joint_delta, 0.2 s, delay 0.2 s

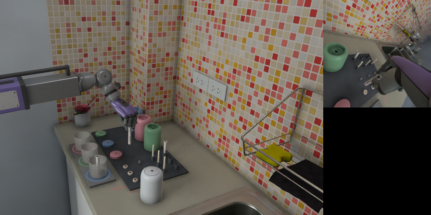R joints 18 93 163 -31 -73 60, 707 -304 172, 1 0 -100, 27 -96 0, 0, tips 16 42 121, 16 65 122, 6 33 74, -8 29 66, -17 31 59. Torso joints 656. Base. Camera -36 -1105 746, 70 59 -40, 66 -75 5

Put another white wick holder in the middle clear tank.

R491501484498493506501t501506498i500496499m500500500r500500499l501500502 B500500500
